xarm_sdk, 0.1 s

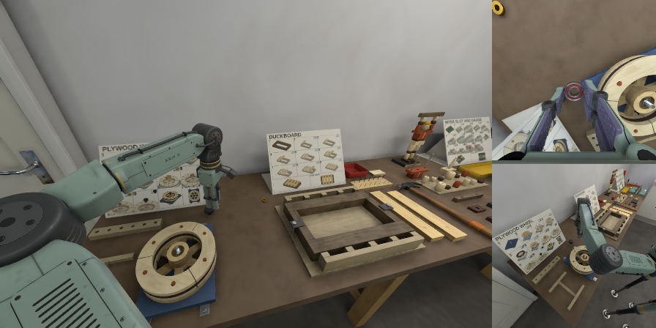R 718 -6 124, 1 0 -100, -89 45 -1, 33. Base. Camera 245 -19 535, 85 -19 -49, -21 -98 0
arm.set_servo_cartesian([718.2, -5.9, 124.3, -179.6, 0.2, -116.6])
arm.set_gripper_position(231)
base.move(0.0, 0.0, 0.0)

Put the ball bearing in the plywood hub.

arm.set_servo_cartesian([680.0, 29.0, 123.3, -180.3, -0.1, -116.6])
arm.set_gripper_position(156)
base.move(0.0, 0.1, 0.0)
